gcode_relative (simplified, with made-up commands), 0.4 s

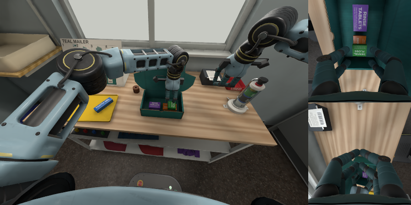R 508 -245 230, 26 0 -97, -97 0 -26, 0, tips 19 -6 130, 19 7 130, -19 5 131, -19 -8 131. L 517 -43 109, 1 0 -100, 100 2 1, 44, tips 19 30 131, 19 -30 131, -19 -30 131, -19 31 131. Base. Head 6 50. Camera 130 5 521, 63 6 -77, 10 -100 0

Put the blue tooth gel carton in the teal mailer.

T1 G91 G1 X0.2 Y0.4 Z0.0
T2 G91 G1 X-3.8 Y89.2 Z4.6 A-0.2 B-0.2 C6.2 S40.7
T2 M100 (thumb) 0.0 0.8 0.2
T2 M100 (index) 0.0 -2.5 0.1
T2 M100 (middle) 0.0 -2.5 0.1
T2 M100 (ring) 0.0 2.5 0.2
